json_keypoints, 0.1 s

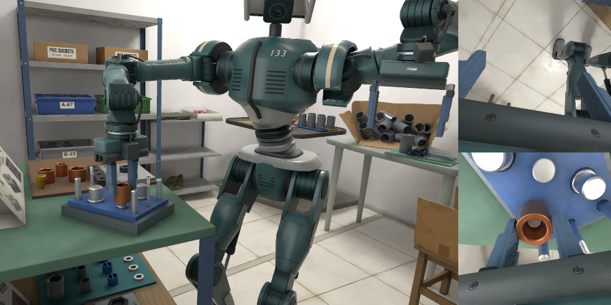R 529 -109 88, 0 0 -100, -99 13 0, 38. L 293 425 279, 0 0 -100, 0 -100 0, 110. Base. Camera 1037 505 361, -82 -53 -22, -55 83 5
{"right": {"points": [529.2, -108.6, 207.6, 558.2, -113.0, 87.6, 500.2, -105.4, 87.6]}, "left": {"points": [293.3, 424.9, 399.1, 293.4, 359.9, 279.1, 293.3, 489.9, 279.1]}, "base": [0.0, 0.0, 0.000]}

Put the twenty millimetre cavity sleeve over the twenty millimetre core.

{"right": {"points": [529.2, -108.7, 195.8, 539.7, -110.5, 75.8, 519.1, -107.8, 75.8]}, "left": {"points": [293.1, 425.0, 399.1, 293.2, 360.0, 279.1, 293.2, 490.0, 279.2]}, "base": [-0.1, -0.1, 0.000]}
